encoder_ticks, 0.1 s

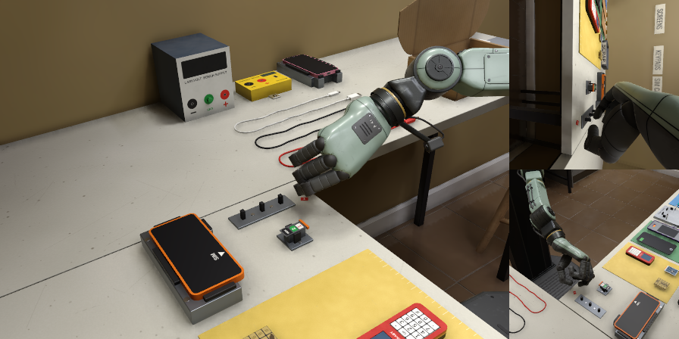R joints 31 -9 100 35 -37 -99, 549 -218 37, 47 -59 -65, 82 57 7, 5, tips 22 39 129, 24 74 131, 8 52 89, -13 48 80. Torso joints 738. Camera 893 336 461, -36 -77 -52, -89 46 -6
2405,1942,3189,2442,1630,917,5,22,39,129,24,74,131,8,52,89,-13,48,80,738

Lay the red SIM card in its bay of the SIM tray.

2367,1938,3199,2306,1663,1118,5,22,39,129,24,73,131,8,52,90,-13,48,80,738
